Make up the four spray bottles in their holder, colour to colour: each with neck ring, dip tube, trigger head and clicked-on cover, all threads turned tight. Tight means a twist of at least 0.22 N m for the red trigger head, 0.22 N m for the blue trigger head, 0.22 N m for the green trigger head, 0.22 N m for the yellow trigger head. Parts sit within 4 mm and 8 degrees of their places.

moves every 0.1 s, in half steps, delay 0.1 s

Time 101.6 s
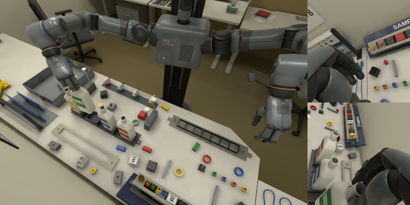C553 R413624369500600500552500415018t517529623i525565625m506563624r486542557e412599472 L593621312500600500507500600038t517481624i526426625m506426624r487460566e651586404

R500554500500510500500e509480518
R500528500e504490506
R500508500498502500500e502496504
Re500500502
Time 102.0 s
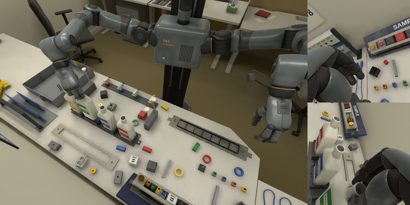C553 R413637369500600501546500411018t517529623i525565625m506563624r486542557e414594476 L593621312500600500507500600038t517481624i526426625m506426624r487460566e651586404

hold
hold
R500508500502502496500
R502516500502504492500
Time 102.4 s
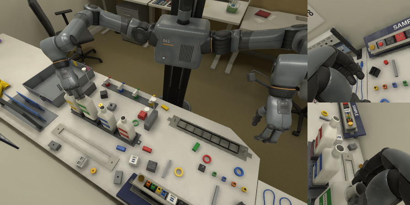C553 R413637369500600500545500411018t517529623i525565625m506563624r486542557e414594477 L593621312500600500507500600038t517481624i526426625m506426624r487460566e651586404

R502520500
R500524500
R500528500e500502502
R500530500
